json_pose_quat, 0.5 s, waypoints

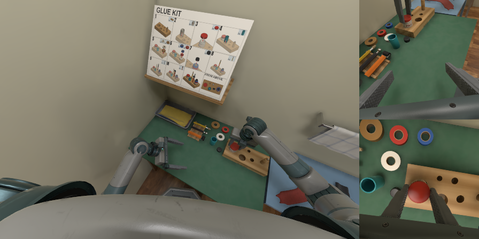R 469 -305 84, 10 -5 -99, -39 -92 0, 51. L 365 14 119, 15 -75 -65, -98 -19 0, 127. Base. Head 6 54. Camera 125 6 800, 58 6 -81, 10 -100 0
{"right": {"position": [0.469, -0.305, 0.084], "rotation": [0.013, 0.979, -0.197, 0.055], "gripper": 0.051}, "left": {"position": [0.365, 0.014, 0.119], "rotation": [0.267, 0.702, -0.576, 0.324], "gripper": 0.127}, "base": [0.000, 0.000, 0.000], "head": [0.099, 0.947]}

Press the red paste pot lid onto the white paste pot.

{"right": {"position": [0.468, -0.306, 0.088], "rotation": [0.011, 0.979, -0.197, 0.053], "gripper": 0.043}, "left": {"position": [0.364, 0.014, 0.119]}}
